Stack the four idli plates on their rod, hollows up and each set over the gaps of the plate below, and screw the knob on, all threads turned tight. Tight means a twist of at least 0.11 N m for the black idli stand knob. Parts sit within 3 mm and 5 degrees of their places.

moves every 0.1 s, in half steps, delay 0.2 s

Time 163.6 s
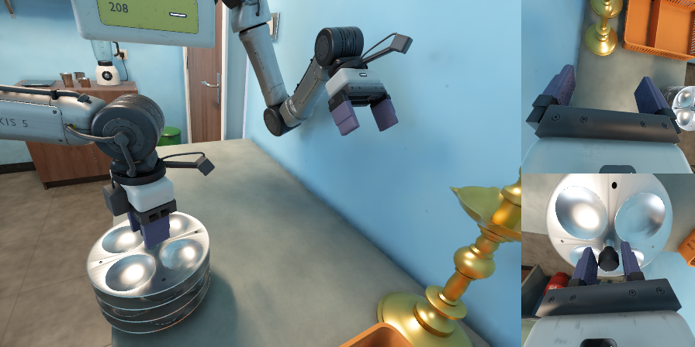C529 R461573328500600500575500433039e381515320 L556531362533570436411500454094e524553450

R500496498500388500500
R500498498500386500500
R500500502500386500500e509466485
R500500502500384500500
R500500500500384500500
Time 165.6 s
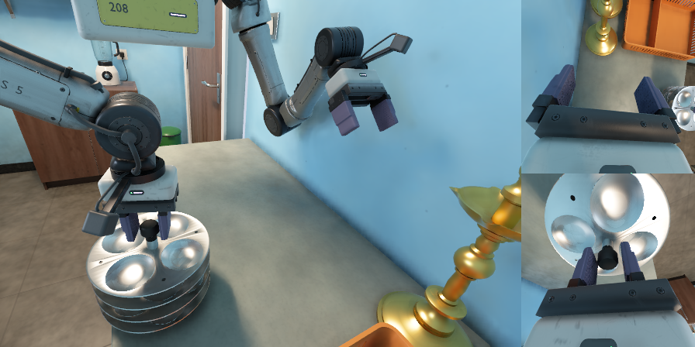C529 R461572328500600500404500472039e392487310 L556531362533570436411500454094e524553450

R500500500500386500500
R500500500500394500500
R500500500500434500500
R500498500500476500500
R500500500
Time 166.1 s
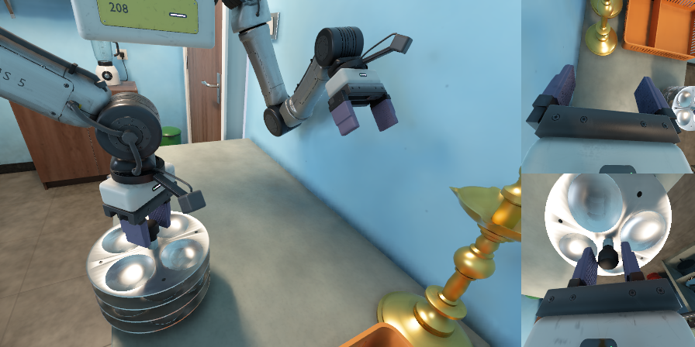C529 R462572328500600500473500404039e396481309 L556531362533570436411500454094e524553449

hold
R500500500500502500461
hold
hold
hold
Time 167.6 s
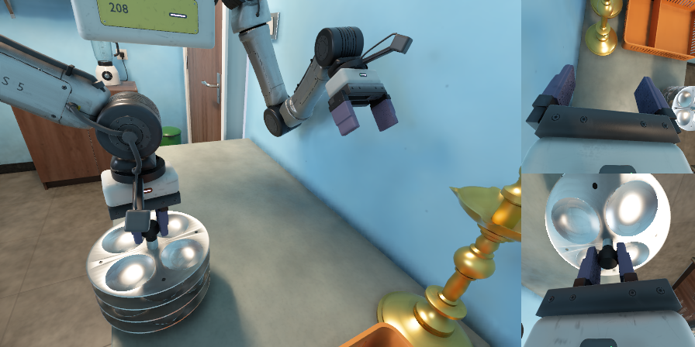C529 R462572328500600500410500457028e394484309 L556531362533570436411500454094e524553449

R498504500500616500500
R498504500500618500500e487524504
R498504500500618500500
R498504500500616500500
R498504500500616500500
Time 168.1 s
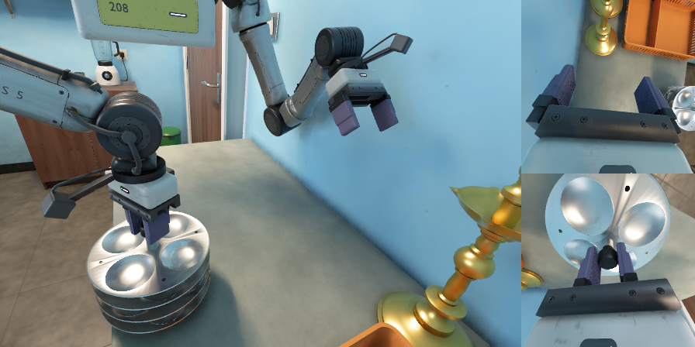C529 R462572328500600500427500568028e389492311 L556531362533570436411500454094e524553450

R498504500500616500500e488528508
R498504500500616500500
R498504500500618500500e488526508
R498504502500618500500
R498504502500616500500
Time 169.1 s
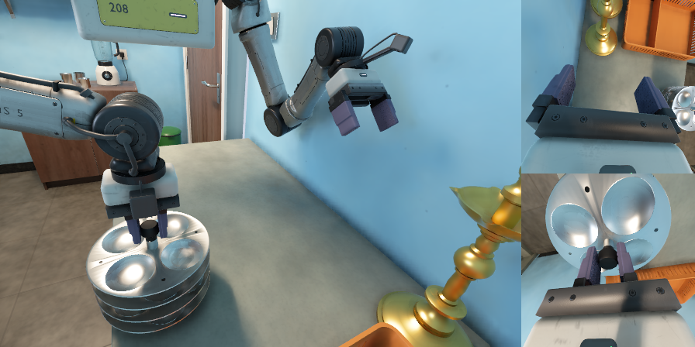C529 R462572328500600500595500531028e384505315 L556531362533570436411500454094e524553449

R500504502500618500500
R500504502500608500511e493530517
R500504502500568500500
R500504502500526500500
hold
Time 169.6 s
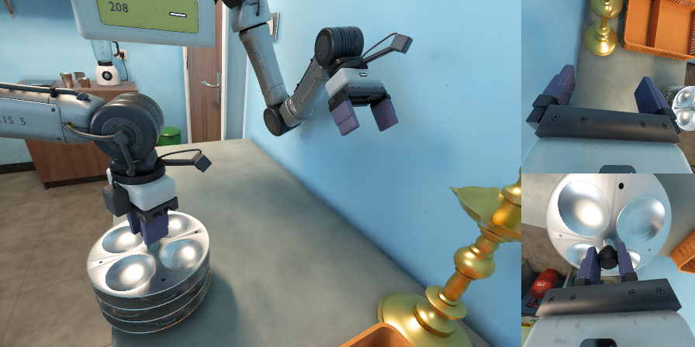C529 R461572328500600500576500435028e381514319 L556530362533570436411500454094e524553450

hold
hold
R500500498500492500500
R500498500500450500500
R500496500500408500500
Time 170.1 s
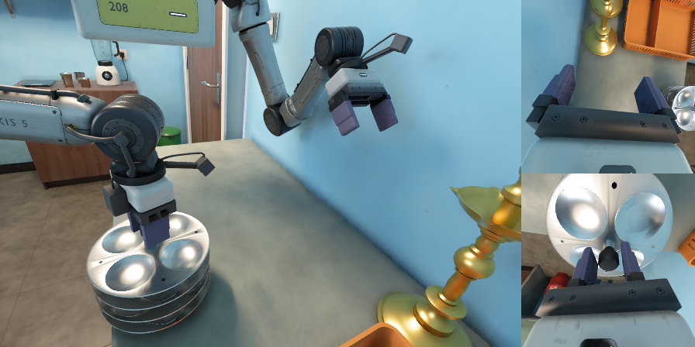C529 R461573328500600500574500433039e381515320 L556531362533570436411500454094e524553450

R500496498500390500500e507466481
R500500500500384500500
R500500500500384500500
R500500500500386500500e511468486
R500500500500386500500
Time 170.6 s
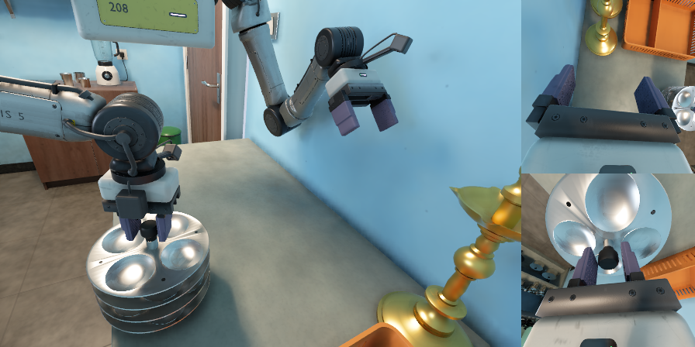C529 R461573328500600500597500526039e383507316 L556531362533570436411500454094e524553450

R500498500500384500500
R500500502500384500500e512472490
R500500500500386500500
R500500498500386500500
R500500500500384502500e516470491
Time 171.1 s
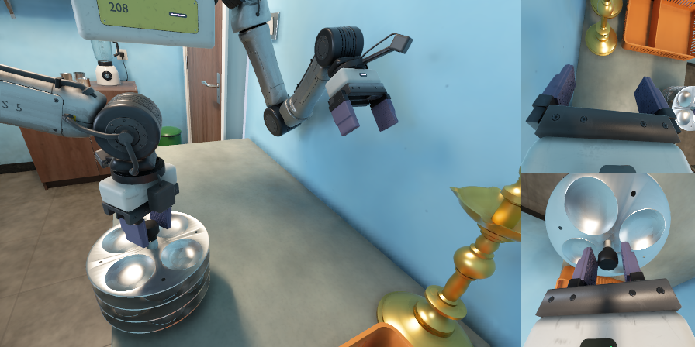C529 R461573328500600500532500595039e385501313 L556530362533570436411500454094e524553450

R500500502500384502500
R502498500500384500500
R500500500500386500500
R500500500502386500500e515472495
R500500500502386500500
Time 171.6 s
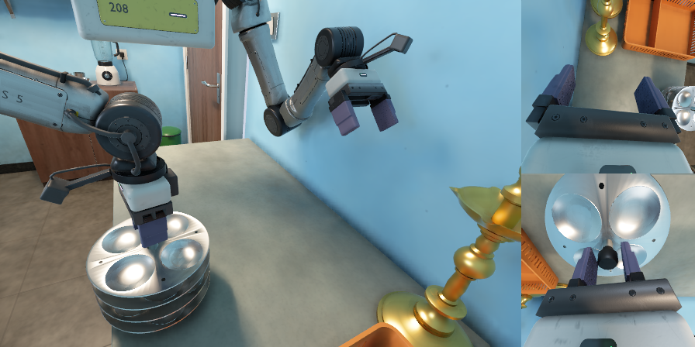C529 R462572328500600500431500572039e389493311 L556531362533570436411500454094e524553449

R500498498500384500500
R498500500500384500500
R500500500500384500500e515474497
R500500500500386500500
R502500500500386500500
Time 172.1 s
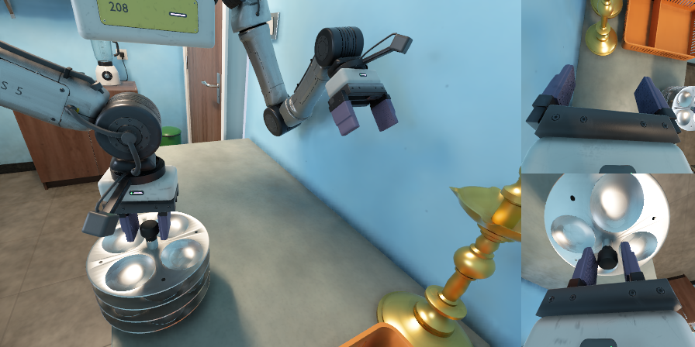C529 R461573328500600500404500472039e392487310 L556531362533570436411500454094e524553450

R500500500500384500500e514478499
R500500500500392500500
R500500500500434500500
R500500500500476500500
hold
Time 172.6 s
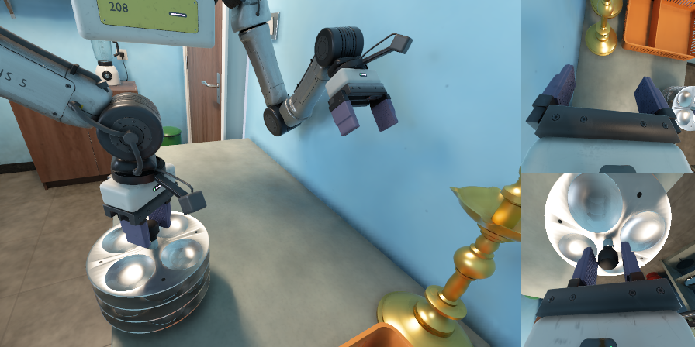C529 R462573328500600500476500403039e397481309 L556531362533570436411500454094e524553450

hold
R500500500500502500461
hold
hold
hold
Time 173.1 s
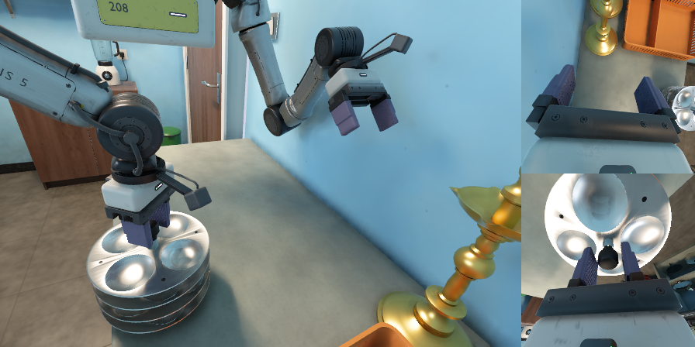C529 R461573328500600500478500402039e397480309 L556531362533570436411500454094e524553450

hold
hold
R500500500500508500500
R500502500500548500500
R500504500500592500500e492516501
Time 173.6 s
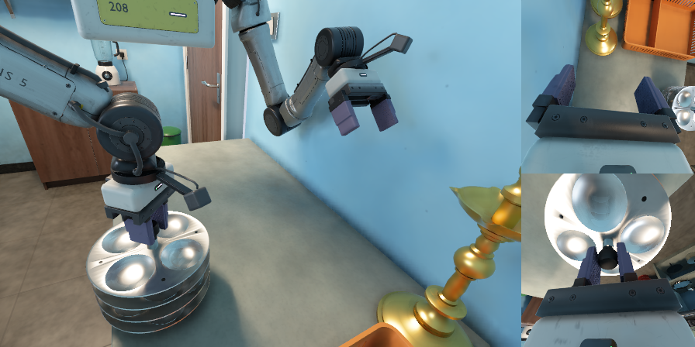C529 R461573328500600500475500403028e396481309 L556531362533570436411500454094e524553450

R500504500500610500500
R500504500500614500500
R500504500500616500500e483526503
R500506500500616500500
R500506500500616500500e485524503
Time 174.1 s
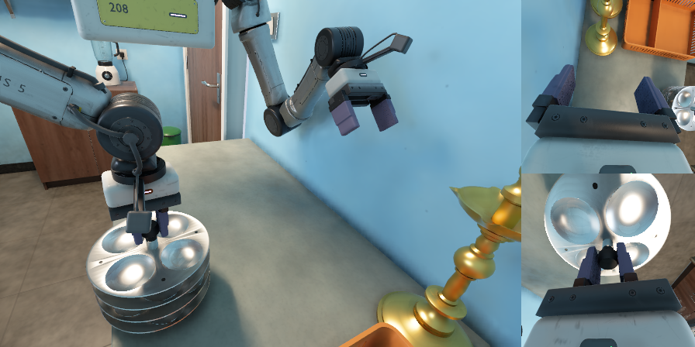C529 R462573328500600500410500456028e394485310 L556531362533570436411500454094e524553449

R500506500500616500500
R500506500500616500500
R498506500500616500500e485526505
R498506500500616500500
R498506500500616500500
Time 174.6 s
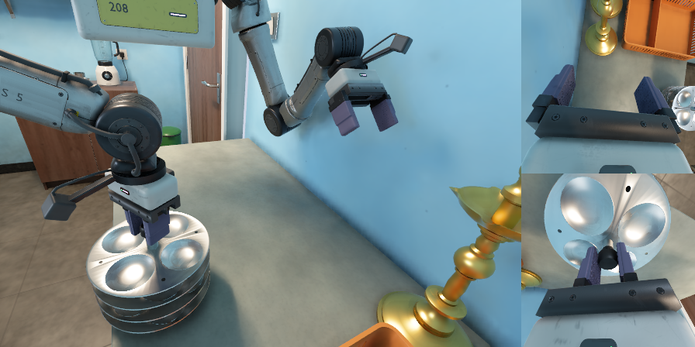C529 R462573328500600500419500559028e390491311 L556531362533570436411500454094e524553450

R498506500500616500500e491524506
R498506500500614500500
R498508500500614500500
R498508502500616500500
R498508502500616500500e490530510
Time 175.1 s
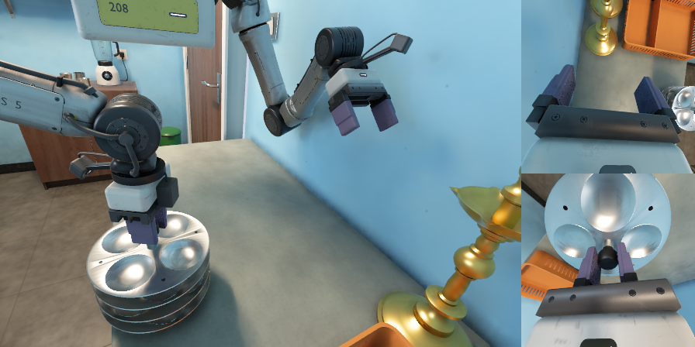C529 R462573328500600500525500597028e386499313 L556531362533570436411500454094e524553450

R498508502500616502500
R498508502500616502500
R498508502500612500500
R498508502500592500500e494526513
R500508502500572500500e496518509
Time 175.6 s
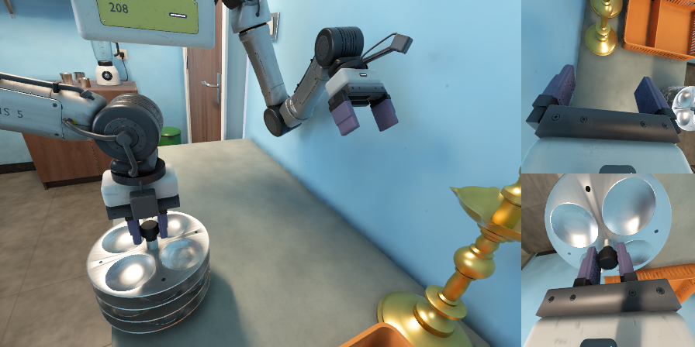C529 R462573328500600500597500524028e383508316 L556531362533570436411500454094e524553449

R500508502500562500500e496518509
R500508502500560500500e496520509
R500508502500560500500e496520509
R500508502502560500500e496518509
R500508502502562500500
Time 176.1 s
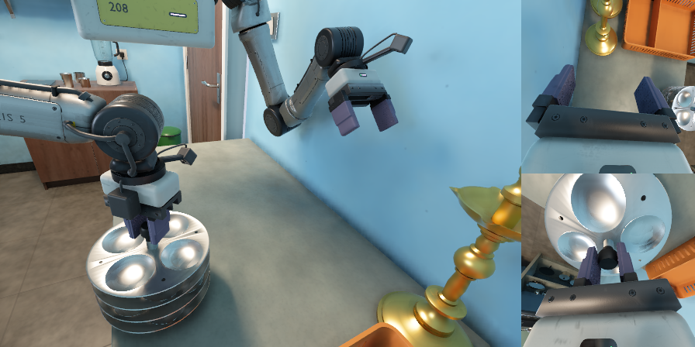C529 R462573328500600500595500469028e382511318 L555531362533570436411500454094e524553450

R500508502500558500500
R500508502500536500500
R498508502500514500500
hold
hold
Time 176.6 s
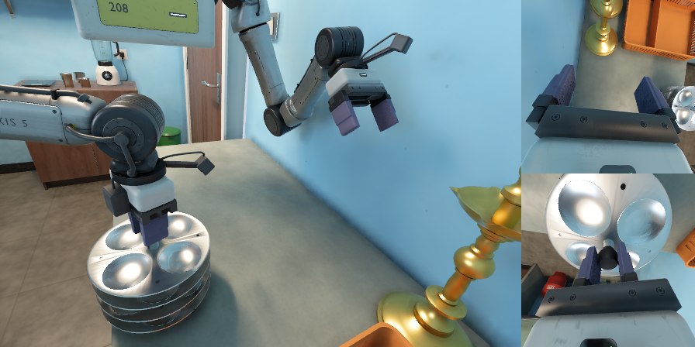C529 R462573328500600500574500433028e381515320 L556531362533570436411500454094e524553450

R500500502500500500500
hold
hold
hold
R500500500
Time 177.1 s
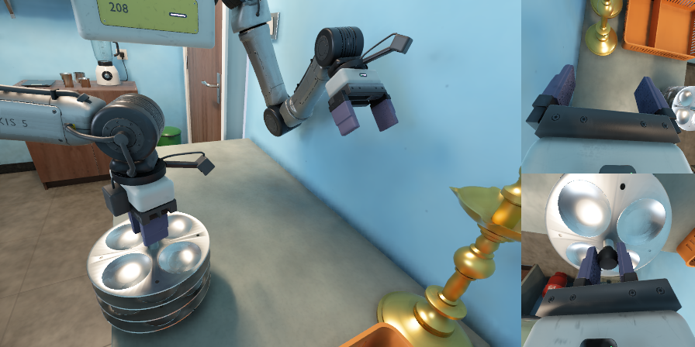C529 R462573328500600500574500432028e381515320 L556531362533570436411500454094e524553450

hold
hold
hold
R500500500500500500516
hold
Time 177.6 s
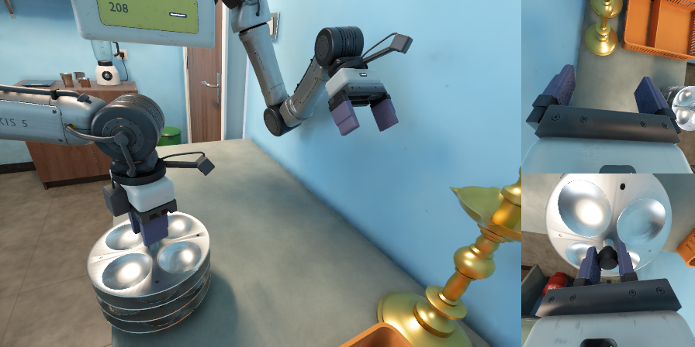C529 R462573328500600500574500432028e381515320 L556530362533570436411500454094e524553450

hold
hold
hold
hold
R500496500500500500526
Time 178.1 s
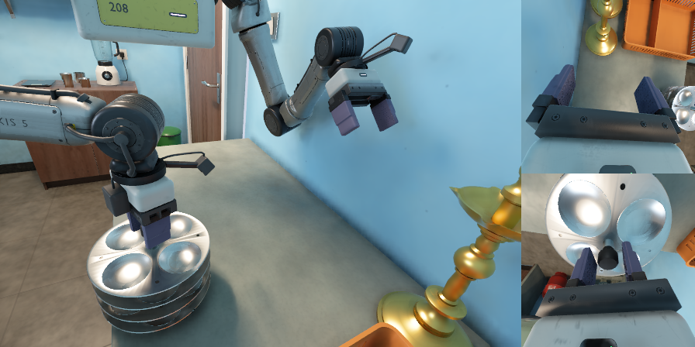C529 R462573328500600500574500432044e381515320 L556531362533570436411500454094e524553450

R498478500500502500500
R498454500
R500432500
R500418500
R500414500e502460480
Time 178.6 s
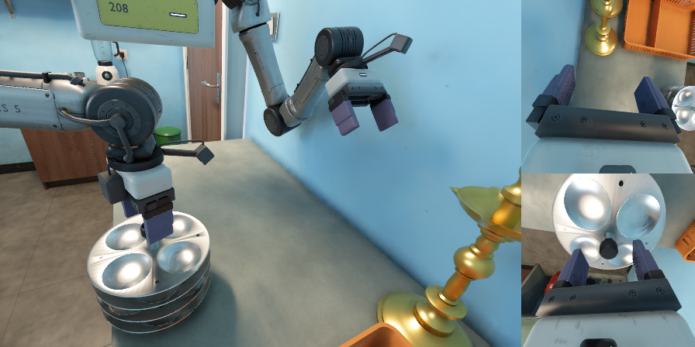C529 R461564328500600500573500432070e380512318 L555531362533570436411500454094e524553450

R500420500e505460481
R500436500
R500456500
R500478500
hold
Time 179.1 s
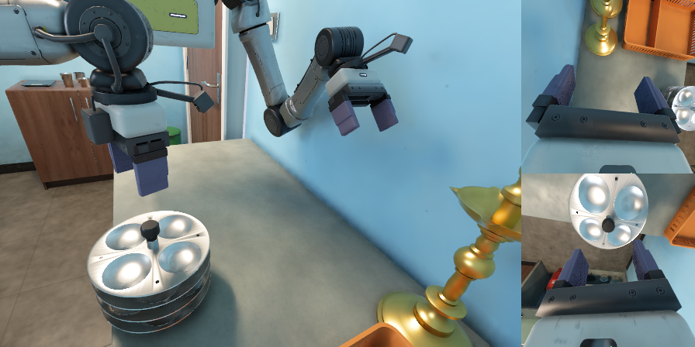C529 R461545328500600500573500432070e381504314 L556531362533570436411500454094e524553449

hold
hold
hold
hold
hold
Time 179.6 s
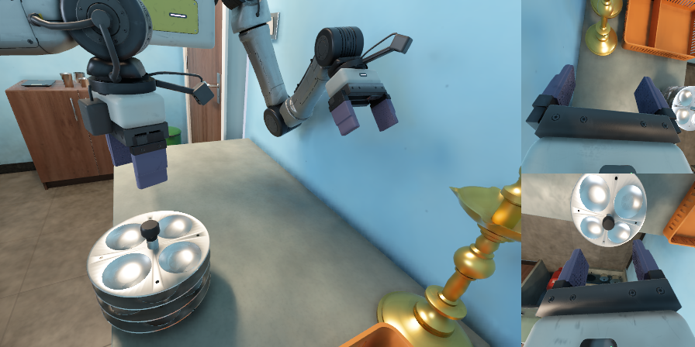C529 R461544328500600500573500432070e381503314 L556531362533570436411500454094e524553449

hold
hold
hold
hold
hold
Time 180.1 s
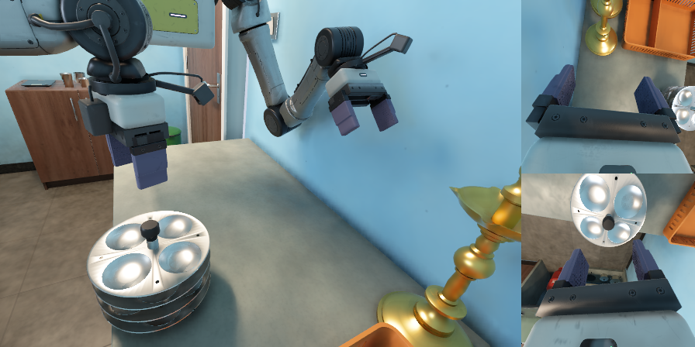C529 R461544328500600500573500432070e381503314 L556531362533570436411500454094e524553449

hold
hold
hold
hold
hold
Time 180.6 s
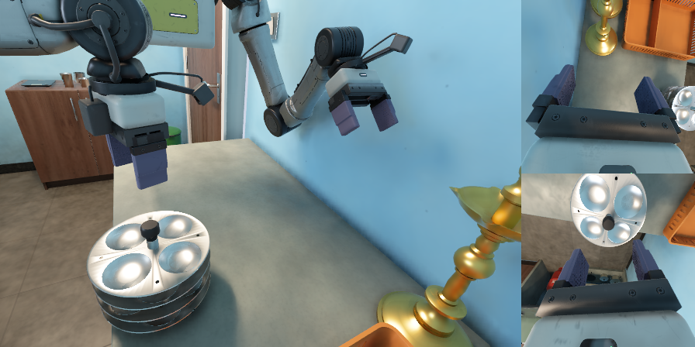C529 R461544328500600500573500432070e381503314 L556531362533570436411500454094e524553449

hold
hold
hold
hold
hold
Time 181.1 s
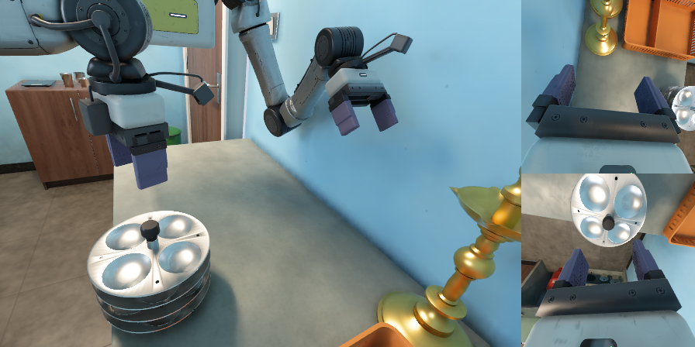C529 R461544328500600500573500432070e381503314 L556531362533570436411500454094e524553449

done
